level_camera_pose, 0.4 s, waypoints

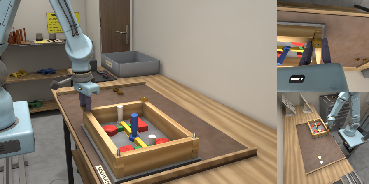R -187 346 888, 1 100 0, -65 0 76, 27. Base. Camera 445, 0 32 95, 100 -1 0
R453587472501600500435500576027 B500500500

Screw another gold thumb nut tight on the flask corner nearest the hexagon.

R456587473501600501524499597000
